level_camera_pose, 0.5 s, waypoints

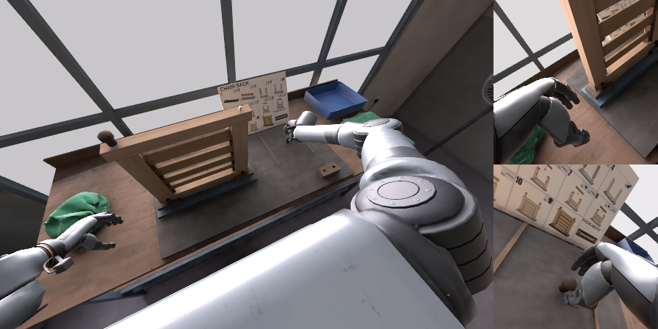R 245 682 678, 0 100 0, -7 0 100, 44, tips 17 17 124, 26 77 125, 6 77 124, -13 40 67. L -437 570 126, 24 97 9, 17 5 -98, 56, tips 17 -10 124, 27 -82 125, 6 -83 125, -16 -83 121. Base. Head -24 55. Camera 742, 0 82 57, 100 0 0
R561671419500600500493500600044t500500500i500500500m500500500r500500500 L391643281524597509517505402056t500500500i500500500m500500500r500500500 B500500500 E500500

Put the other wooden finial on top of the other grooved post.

R561674420500600500494500600044 Lm500499500
